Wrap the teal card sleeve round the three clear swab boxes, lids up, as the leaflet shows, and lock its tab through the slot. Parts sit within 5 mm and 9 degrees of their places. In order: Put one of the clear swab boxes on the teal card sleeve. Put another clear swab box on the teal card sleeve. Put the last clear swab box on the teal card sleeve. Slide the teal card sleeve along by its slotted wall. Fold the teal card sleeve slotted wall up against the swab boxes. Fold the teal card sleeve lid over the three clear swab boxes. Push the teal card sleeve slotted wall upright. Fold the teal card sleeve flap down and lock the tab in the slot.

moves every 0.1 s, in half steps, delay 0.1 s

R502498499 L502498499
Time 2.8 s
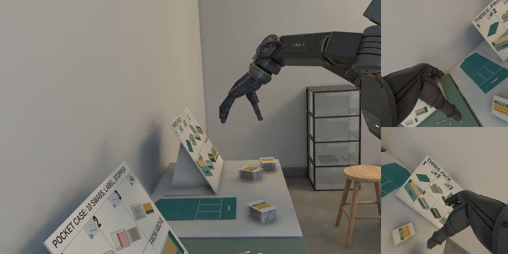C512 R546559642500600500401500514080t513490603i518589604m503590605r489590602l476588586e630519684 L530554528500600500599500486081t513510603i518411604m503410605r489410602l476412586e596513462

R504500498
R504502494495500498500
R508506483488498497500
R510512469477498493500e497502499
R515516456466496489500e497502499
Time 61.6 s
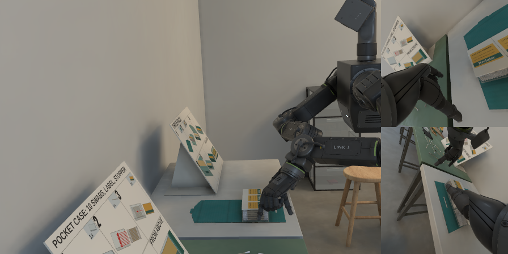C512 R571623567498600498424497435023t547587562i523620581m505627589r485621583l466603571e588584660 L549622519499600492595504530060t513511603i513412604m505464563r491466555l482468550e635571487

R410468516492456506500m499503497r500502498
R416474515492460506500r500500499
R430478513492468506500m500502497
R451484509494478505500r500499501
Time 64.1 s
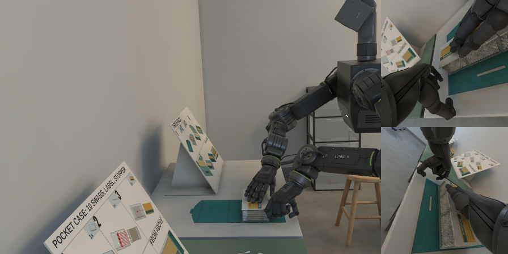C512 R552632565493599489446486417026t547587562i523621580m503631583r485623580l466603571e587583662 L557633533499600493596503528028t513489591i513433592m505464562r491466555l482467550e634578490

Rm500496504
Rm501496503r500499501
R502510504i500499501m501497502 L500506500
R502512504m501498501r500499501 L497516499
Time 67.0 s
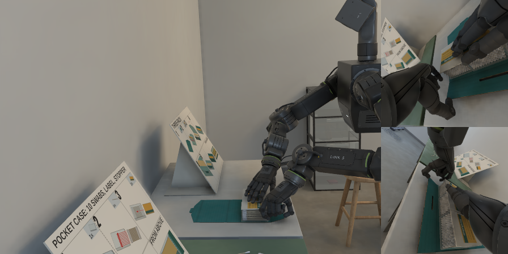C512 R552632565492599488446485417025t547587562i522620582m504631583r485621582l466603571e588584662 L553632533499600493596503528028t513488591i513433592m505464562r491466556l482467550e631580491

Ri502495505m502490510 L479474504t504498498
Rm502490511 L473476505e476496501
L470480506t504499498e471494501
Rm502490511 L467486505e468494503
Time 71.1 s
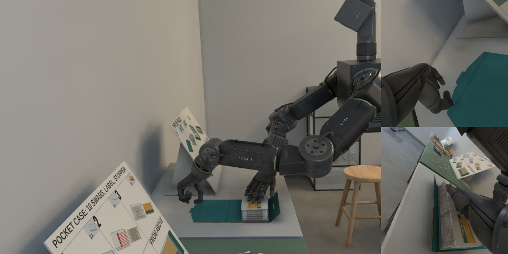C512 R552632565492599487446485417025t547587562i522620582m503630585r485621582l466603571e588584662 L491626556503600493589495454008t514475590i515446591m505463562r491466555l482468550e580584525

Rr500498502
Rm502483515r500499501
hold
Rm502482516r500498502
hold
Ri500499501
Rm502482516 L501516502500502500500
Rr500499501 L501538506
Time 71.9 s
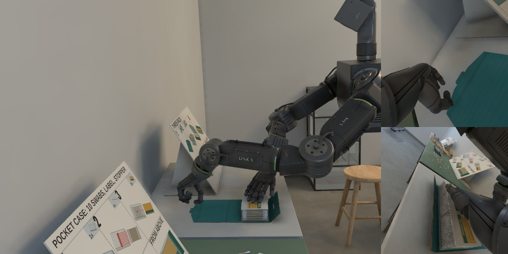C512 R552632565491599487446485417025t547587562i522620582m503630585r485621582l466603571e588584662 L491627556502600493588495454008t514475590i515446591m505463562r491466555l482468550e580584525

Rm502481516 L502552508500504500500
L504550507
L504536504
L504522500
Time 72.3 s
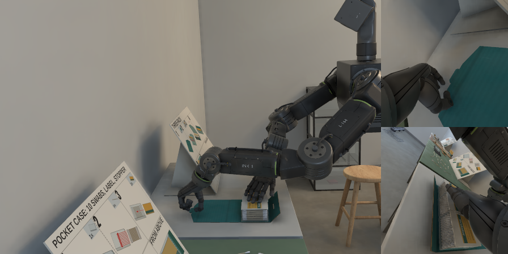C512 R552632565491599487446485417025t547587562i522620582m504629585r485621582l466603571e588584662 L491635557503600493588494452008t514475590i515446591m505463562r491466555l482468550e581587527

Rm502481516 L504510500
L506504499
Ri501500500 L509502500
Rm502480516 L509500500
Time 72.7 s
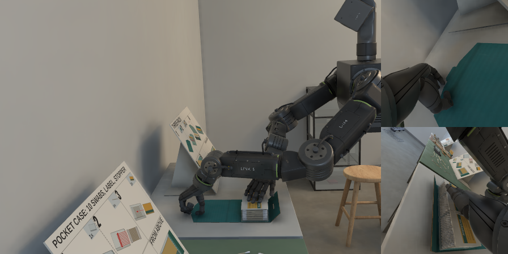C512 R552632565491599487446485417025t547587562i522620582m504629585r485621582l466603571e588584662 L492636557502600493588495452008t514475590i515446591m505463562r491466555l482468550e581587526

L509500500
hold
Rm502480517 Li500502500
L503502501
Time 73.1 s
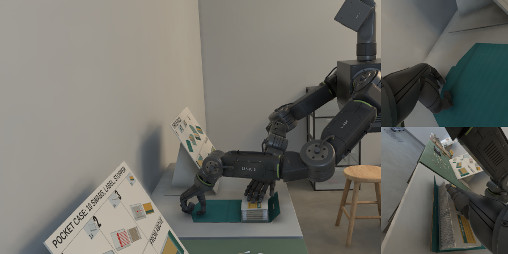C512 R552632565491599487446485417025t547587562i523620581m504629585r485621582l466603571e588584662 L492636557502600493588495452009t514475590i514444592m505463563r491466555l482468550e582588526

Ri500500501 Li500503500
Rr501500501
Ri499500501 Li500504500
hold
Rm502479518r500497503 L504500500
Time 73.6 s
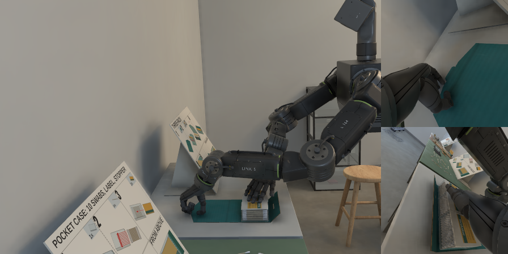C512 R552632565492599487446485417025t547587562i523620582m504629585r486622582l466603571e588584662 L492636557502600493588495452008t515475590i514445592m505463562r491466555l482468550e582588526

Rr500496504 L504498500
Ri500500499r500497503 L504496500i500504499
Ri499500500r500500499 L504490500
Ri500501499m502479517 L503484501i501505498
Ri500501498 L503478501
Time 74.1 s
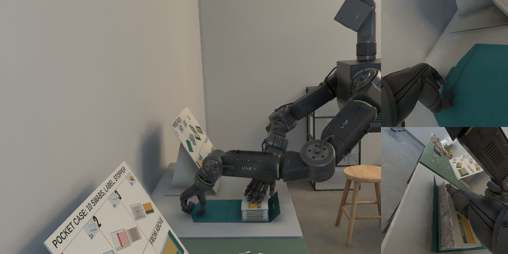C512 R552631565491599487447484417024t547587562i522620582m504629585r486621582l466603571e588584662 L492635557502600493588495452009t515475590i514444593m505463562r491466555l482468550e582587525

L504474500i501506497
Ri500500499 L506468499
Ri500501498 L508464498i501506497
Ri500501497 L511462499
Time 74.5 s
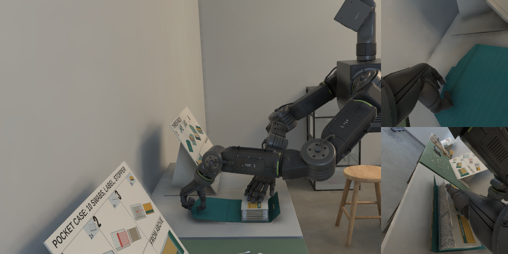C512 R552631565491599487447484417024t547587562i522620582m504629586r486621582l466603571e588584662 L493631557502600493588495452008t515475590i514445592m505463562r491466555l482468550e582586524

Ri500501497 L514460497i501506497
Ri500502496 L519458497
Ri500502495 L522460495i501507497
Ri500503494 L525462496
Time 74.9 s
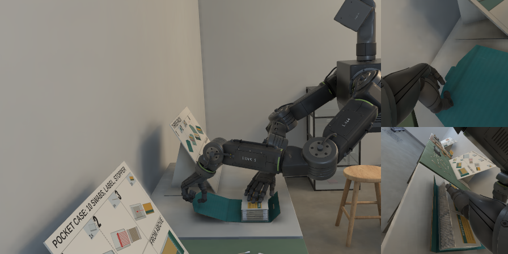C512 R552631565491599487447484417025t547587562i523620582m504629585r486621582l466603571e588584662 L494624556502600493588495452008t515475590i514445592m505463562r491466555l482468550e583584521

Ri500502495 L520468499
Ri500502497m501478517 L505482502499500498500
Ri500501498 L488496508498500496500
Ri500501499 L475510517497500495500i500502499
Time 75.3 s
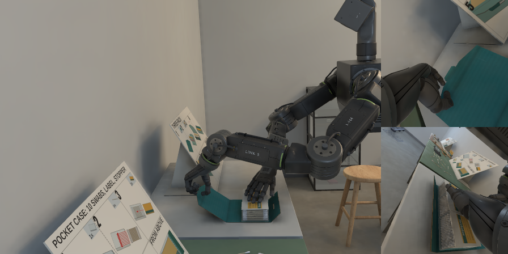C512 R552631565491599487447484417025t547587562i522621581m504629585r486621582l466603571e588584662 L497619556502600493588495452006t515475590i515450590m505464562r491466555l482468550e583583520

L469520527497500495500i500501500
L471528535496500496500i499498501
L475530535496500496500i499496502
L486522525
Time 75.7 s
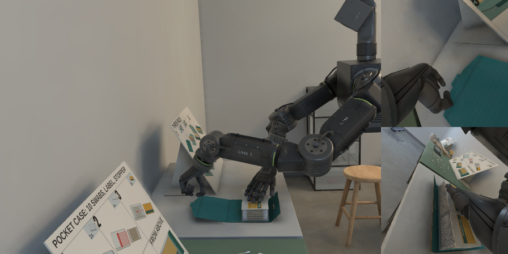C512 R552632565491599487447484417025t547587562i522622580m504629585r486621582l466603571e588584662 L492623560506599491588491453006t515475590i515450590m505464562r491466555l482468550e578583527

hold
Rm501478518 Li500499500
L501500502i500499500
hold
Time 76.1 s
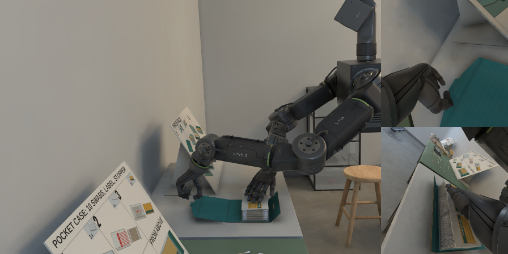C512 R552632565491599487447485417026t547587562i522622580m504629585r486621582l466603571e588584662 L490625562507599490587489453008t514475590i515446591m505463563r491466555l482468550e577583529

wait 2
Rr500501500
hold
Rr500500501 L498512505497498495500
L495530512493496486500
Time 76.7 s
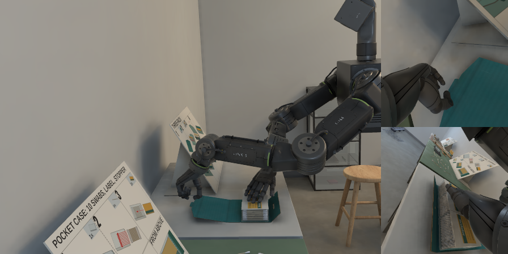C512 R552632565491599487447485417026t547587562i522622580m504629585r485623581l466603571e588584662 L490626562507599490587489453008t514475590i515446591m505463563r491466555l482468550e577583530

L495542516488496477500
Rm502477519 L495544516484496472500
L498534510487498478500
Rr500497503 L501526506
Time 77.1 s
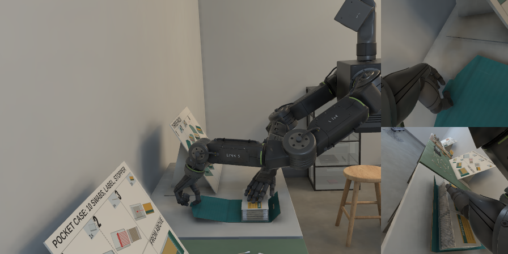C512 R552632565491599487447484417026t547587562i522622580m504629585r486622582l466603571e588584662 L490633564521596484586474456008t514475590i515446591m505463563r491466555l482468550e571580540

Rr499500500 L507516501
Rm501477518r500498501 L511508499
Rr500499500 L512504496502500504500
Rm501477518 L512502496504500509500
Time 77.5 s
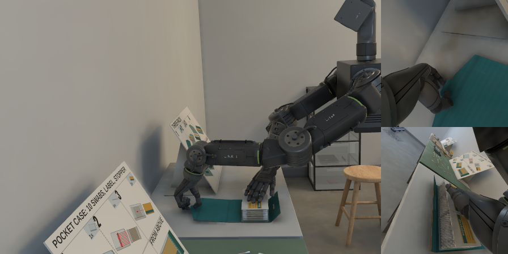C512 R552631565491599487447484417025t547587562i522622580m504629586r485621582l466603571e588584662 L491635564523596482585472456008t514475590i515446591m505463563r491466555l482468550e571581540

L511502499508502516500
Rr500501500 L511504499513502522500
L508504498517502529500
L508504498520502535500t500500501i500502500
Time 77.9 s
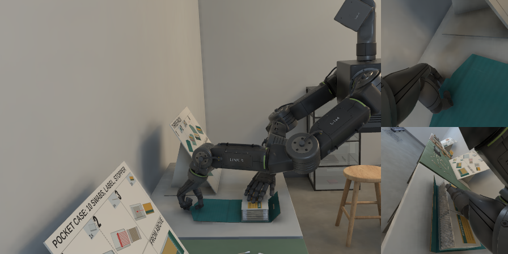C512 R552631565491599487447484417025t547587562i522622580m504629586r485622582l466603571e588584662 L492635564512599488587484454008t514475590i514444592m505463563r491466555l482468550e576586534

Rm500477518r500500499 L510502497520502535500
Rr500501498 L511500499520502535500i500503499
Rr500500499 L513500498516502528500i500504498e540520460
Rr500500501 L513500498513502521500t500501500i501504498
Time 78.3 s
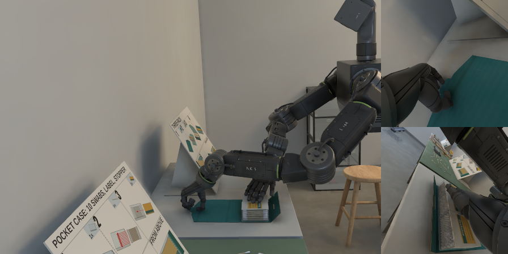C512 R552631565491599487447484417025t547587562i522622580m504629586r485622581l466603571e588584662 L492635564492600498588506453009t514475591i514443593m505463563r491466555l482468550e584591526

L513500498508502512500t500498499i501505498m500500499
Rm501477517 L513502498t501495498i502509496m500500498r500500498l501499498
L513502498500500500500t501494498m500500497
L513502498496498493500i502511495r500500497
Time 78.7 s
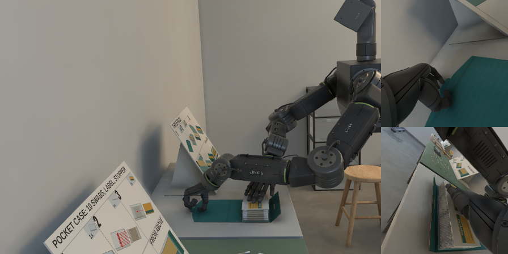C512 R552631565491599487447484417025t547587562i522622580m506628586r485622582l466603571e588584662 L493635564487599502587512452006t515471589i514442593m505463561r492466554l482467548e587592523

Rm498477517 L510504497492498488500t500497499i502511495m500500497l500500498
Rm497477518 L508504498490498485500t500498499i502512495r500500498
L506504499493500486500t500498499m500500497r500500498l500500498
Li502512495r500500498l501499498
